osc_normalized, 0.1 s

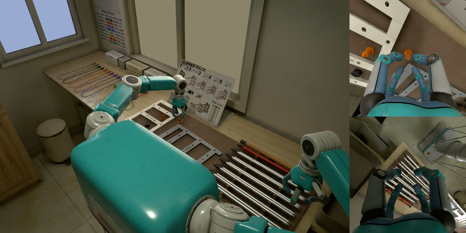R 324 -358 280, 0 0 -100, 0 100 0, 40, tips 0 -27 123, 27 0 123, 0 27 123, -27 0 123. L 587 387 76, -1 1 -100, 96 -28 -1, 30, tips 0 21 123, 21 0 123, 0 -22 123, -22 0 123. Base. Camera -252 -414 946, 56 56 -61, 69 -72 -3

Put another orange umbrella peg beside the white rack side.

[0.000, 0.000, 0.000, 0.000, 0.000, 0.000, 0.36, 0.000, 0.000, 0.000, 0.000, 0.000, 0.000, 0.000, 0.000, 0.000, 0.000, 0.000, 0.000, -0.002, -0.002, -0.029, 0.000, 0.000, 0.000, 0.53, 0.000, 0.000, 0.000, 0.000, 0.000, 0.000, 0.000, 0.000, 0.000, 0.000, 0.000, 0.000, 0.000, 0.000, 0.000]
